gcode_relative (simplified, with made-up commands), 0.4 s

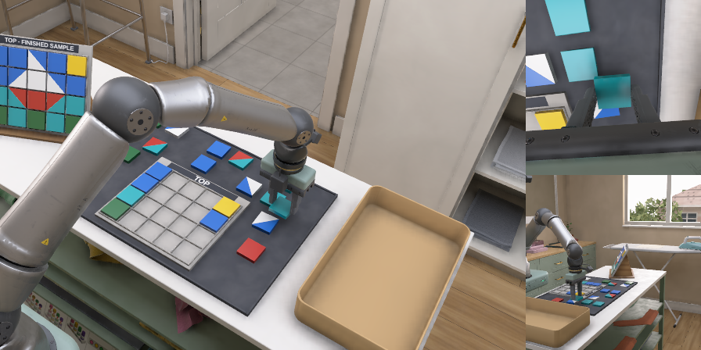R 625 -212 917, 1 0 -100, -4 -100 0, 45. Base. Camera -135 -557 1818, 63 33 -70, 53 -85 7

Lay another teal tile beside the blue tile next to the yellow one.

G91 G1 X-71.6 Y52.4 Z4.3 A0.2 B0.1 C0.6 S39.3
